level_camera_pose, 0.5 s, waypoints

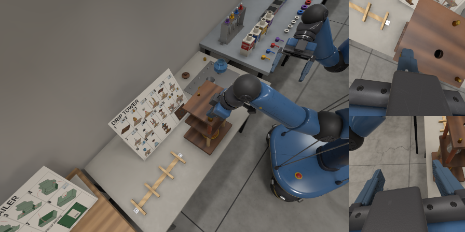R 358 595 496, -43 53 -73, -86 0 51, 94. L 62 644 369, -39 90 17, 41 1 91, 0. Base. Camera 988, -11 86 49, 99 12 0
R590649374457553427414500551094 L515661342461590517541501591000 B500500500

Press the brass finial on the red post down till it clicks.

R589649374457553427414500551094 L515662342463591517541500591000
